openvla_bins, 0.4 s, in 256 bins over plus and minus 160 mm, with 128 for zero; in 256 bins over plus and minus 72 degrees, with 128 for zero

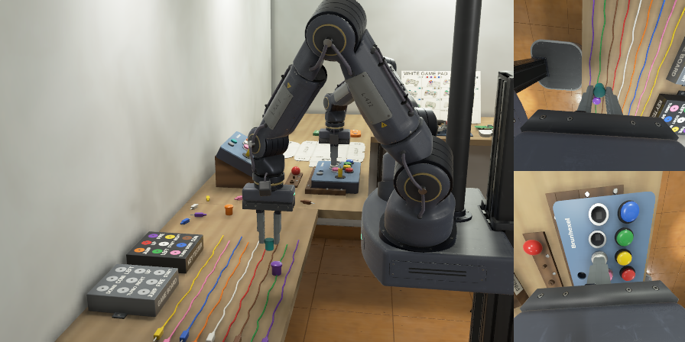R 286 -34 2152, 1 96 28, 98 4 -19, 0. L 28 150 1303, 2 96 28, -98 -4 19, 22. Base. Camera 640, -2 -96 -28

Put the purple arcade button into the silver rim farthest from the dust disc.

118 114 90 128 128 128 93 117 144 69 128 128 128 0 128 128 128
